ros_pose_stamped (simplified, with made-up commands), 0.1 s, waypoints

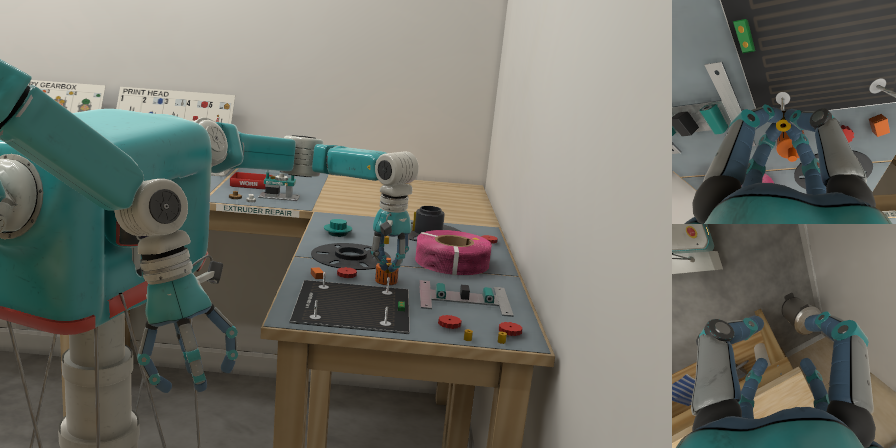R 393 -301 1015, 31 -1 -95, 61 -76 21, 62, tips 0 -38 123, 38 0 123, 0 38 123, -38 0 123. L 406 463 931, 0 1 -100, -59 -81 -1, 9, tips 0 10 122, 11 0 123, 0 -12 123, -11 0 123. Base. Camera 851 -1053 1471, -34 90 -28, 93 37 6
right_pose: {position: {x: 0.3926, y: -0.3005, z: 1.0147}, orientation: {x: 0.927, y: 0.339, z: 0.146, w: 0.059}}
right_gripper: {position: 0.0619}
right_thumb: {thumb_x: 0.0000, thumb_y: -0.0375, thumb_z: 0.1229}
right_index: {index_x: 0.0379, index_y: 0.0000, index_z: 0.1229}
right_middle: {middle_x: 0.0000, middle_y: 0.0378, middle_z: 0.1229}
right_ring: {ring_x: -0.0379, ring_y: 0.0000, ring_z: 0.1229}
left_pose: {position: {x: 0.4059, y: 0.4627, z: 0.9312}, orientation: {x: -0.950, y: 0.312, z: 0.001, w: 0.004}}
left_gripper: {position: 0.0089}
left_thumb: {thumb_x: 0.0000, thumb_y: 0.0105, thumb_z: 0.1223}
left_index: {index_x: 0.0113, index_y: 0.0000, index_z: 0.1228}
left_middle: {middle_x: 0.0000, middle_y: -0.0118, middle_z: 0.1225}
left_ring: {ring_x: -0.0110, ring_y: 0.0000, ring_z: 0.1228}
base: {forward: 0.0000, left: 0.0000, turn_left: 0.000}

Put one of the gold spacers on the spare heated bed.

right_pose: {position: {x: 0.3922, y: -0.3013, z: 1.0147}, orientation: {x: 0.927, y: 0.339, z: 0.146, w: 0.060}}
right_gripper: {position: 0.0624}
right_thumb: {thumb_x: 0.0000, thumb_y: -0.0377, thumb_z: 0.1229}
right_index: {index_x: 0.0382, index_y: 0.0000, index_z: 0.1230}
right_middle: {middle_x: 0.0000, middle_y: 0.0381, middle_z: 0.1230}
right_ring: {ring_x: -0.0381, ring_y: 0.0000, ring_z: 0.1230}
left_pose: {position: {x: 0.4074, y: 0.4633, z: 0.9230}, orientation: {x: -0.950, y: 0.312, z: 0.001, w: 0.004}}
left_gripper: {position: 0.0000}
left_thumb: {thumb_x: 0.0000, thumb_y: -0.0043, thumb_z: 0.1129}
left_index: {index_x: -0.0117, index_y: 0.0000, index_z: 0.1069}
left_middle: {middle_x: 0.0000, middle_y: 0.0101, middle_z: 0.1076}
left_ring: {ring_x: 0.0116, ring_y: 0.0000, ring_z: 0.1071}
base: {forward: 0.0000, left: 0.0000, turn_left: 0.001}
